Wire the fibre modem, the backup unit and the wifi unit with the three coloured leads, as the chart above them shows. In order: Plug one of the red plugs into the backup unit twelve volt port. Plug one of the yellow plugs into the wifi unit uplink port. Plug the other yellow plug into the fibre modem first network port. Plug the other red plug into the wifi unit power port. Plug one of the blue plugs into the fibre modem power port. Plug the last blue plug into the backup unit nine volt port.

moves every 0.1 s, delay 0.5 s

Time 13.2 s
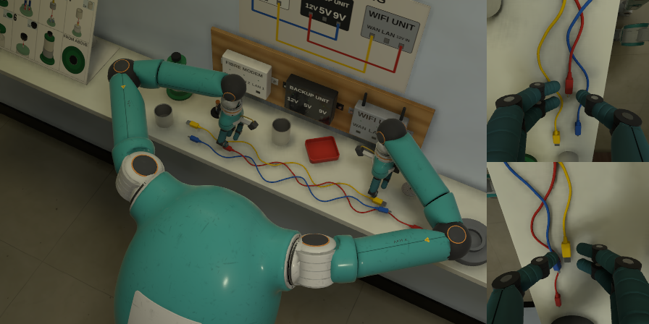C555 R592879496502600495550503586023t500479646i512519646m488519646e619834430 L489879540495600503447500415020t500519646i512482646m488482646e419825553

R500504500t500505500i500496500m500496500 Lt500495500
R500502501t500505500i500495500m500495500 L499505500499500500500t500495500i500504500m500505500
Rt500505500 L499505500t500495500i500504500m500505500
Rt500501500i500496500m500501500 Lt500494500i500504500m500502500
Rt500499500i500496501m500501500 Lt500500499i500504501m500499500
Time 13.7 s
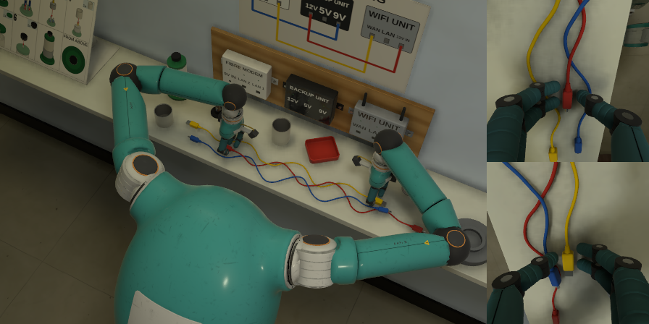C555 R592888495502600495548504588020t500481646i512518646m488518646e619837429 L490886540495600504447501415017t500518646i512483646m488484647e420829553

Ri500496500 L500505501i500504500
Ri500496501 Lt500493498i500503499m500506498
Ri500495500 Lt500483493i500508496m500513495
Rt500506498i500497499m500496499 L499503499t500475488i500513494m500519492
Rt500515494i500491496m500489496 L500498500t500475487i500517492m500520491
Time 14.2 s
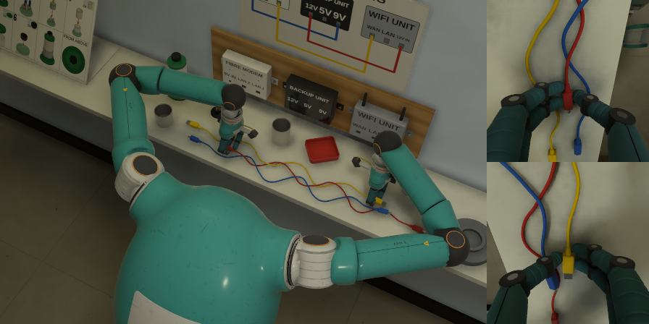C555 R592888495502600495548503588012t500485646i512512646m488515647e619837429 L490886539495600503447500415009t500513646i512488646m488487647e419829553

R500501499t500523489i500485492m500483493 L500491501
R500495499t500525487i500482491m500481492 L500485501
R500488500 L500484500
R500484500 L500490500
R500485500
